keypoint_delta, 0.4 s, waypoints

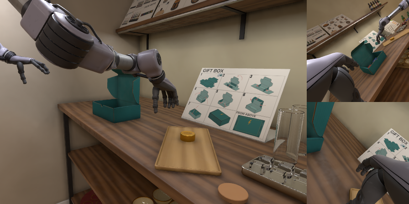R 37 168 806, 3 100 5, 54 -5 84, 79, tips 15 0 125, 25 93 125, 5 94 125, -15 94 122, -37 91 108. L -615 58 1020, 43 90 8, -89 44 -16, 96, tips 15 12 123, 26 -106 124, 5 -107 126, -16 -106 122, -40 -103 103. Base. Camera 266, 0 18 98, 100 -1 0

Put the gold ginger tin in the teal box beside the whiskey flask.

R500500500503500504498501497t500499500i500500500m500500500r500500500l500502500 L500500500t500500500i500500500m500500500r500499500l500500500 B502493488
